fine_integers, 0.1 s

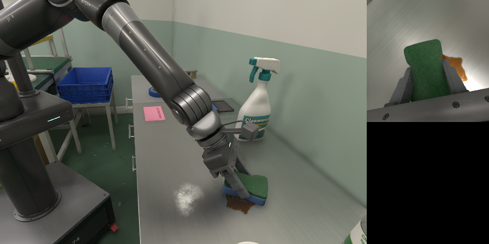R 881 170 23, 64 11 -76, 17 -99 0, 51. Camera 900 -180 359, -42 76 -50, 86 51 5
88050,16999,2318,-28810,-2389,-10687,5110

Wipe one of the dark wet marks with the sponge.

88593,13040,1990,-28847,-2385,-10639,5000
